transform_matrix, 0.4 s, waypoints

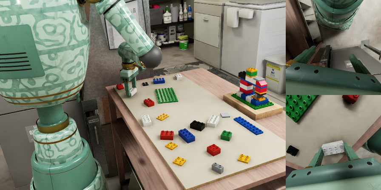R 330 -282 789, 1 1 -100, -94 34 0, 62. L 245 32 789, 0 0 -100, 0 100 0, 110. Base. Camera -903 -473 1321, 91 10 -41, 7 -99 -8
right matrix: -0.340 -0.940 0.006 0.330 -0.940 0.340 0.009 -0.282 -0.010 -0.002 -1.000 0.789; gripper: 0.062
left matrix: -1.000 0.000 -0.001 0.245 0.000 1.000 0.000 0.032 0.001 0.000 -1.000 0.789; gripper: 0.110
base: 0.000 0.000 0.000

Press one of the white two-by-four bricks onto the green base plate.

right matrix: -0.685 -0.729 0.009 0.339 -0.729 0.685 0.000 -0.346 -0.006 -0.007 -1.000 0.808; gripper: 0.052
left matrix: -1.000 0.000 0.000 0.245 0.000 1.000 0.000 0.032 0.000 0.000 -1.000 0.789
